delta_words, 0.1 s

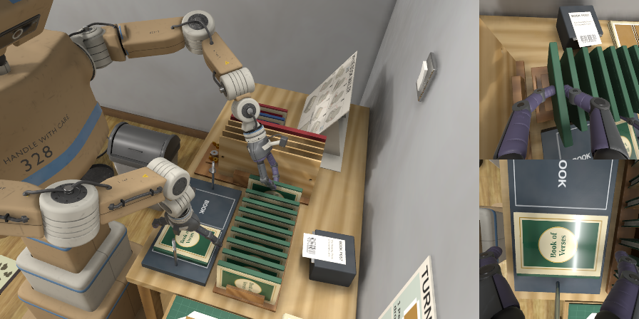R -92 865 577, 5 98 21, 96 1 -29, 126, tips 0 -94 132, 0 95 133. L 149 773 704, 41 83 -38, -40 -21 -89, 7, tips 0 12 145, 0 -12 146. Base. Camera 914, 4 69 72, 100 -6 0

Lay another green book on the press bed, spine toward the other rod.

R left 1 up 39 near 3 tipaway 0t500498499i500502499 L left 8 up 46 tipnear 3 tipleft 1 close 7t500473484i500539473
